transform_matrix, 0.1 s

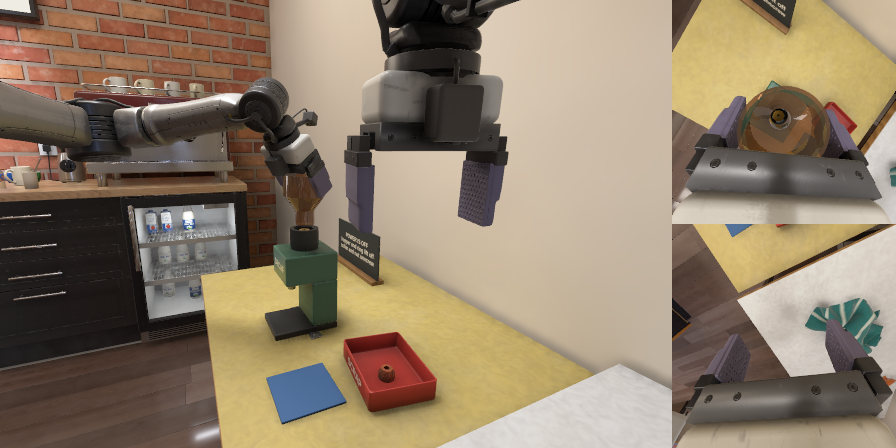R 500 64 324, 2 3 -100, 98 -19 1, 94. L 527 471 301, 49 24 -84, 44 -90 0, 85. Camera 330 -160 375, 37 90 -23, 92 -38 1
right matrix: 0.187 0.982 0.015 0.500 0.982 -0.188 0.031 0.064 0.033 0.009 -0.999 0.324; gripper: 0.094
left matrix: 0.752 0.437 0.493 0.527 0.364 -0.899 0.242 0.471 0.549 -0.003 -0.836 0.301; gripper: 0.085

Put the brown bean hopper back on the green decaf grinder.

left matrix: 0.753 0.437 0.492 0.526 0.363 -0.900 0.242 0.471 0.549 -0.004 -0.836 0.290; gripper: 0.079
